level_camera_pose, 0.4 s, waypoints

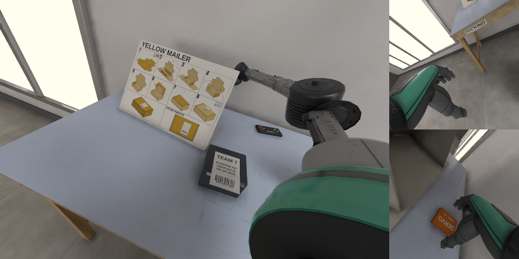R 138 340 675, 1 99 13, -89 -5 46, 89, tips 15 -6 125, 21 99 125, 4 99 125, -13 99 122, -28 98 106. L -473 321 -266, -2 100 8, 15 8 -98, 83, tips 14 2 124, 21 -96 125, 4 -96 125, -12 -96 121, -28 -97 106. Base. Head -40 26. Camera 1167, 12 62 78, 98 -19 0
R535585419501599513411495546089t500500500i500500500m500500500r500500500l500500500 L382580184498600508515508402083t500500500i500500500m500500500r500500500l500500500 B500500500 E500500

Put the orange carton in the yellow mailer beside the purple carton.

R534592419501599513411495546089i500499500 B500500501
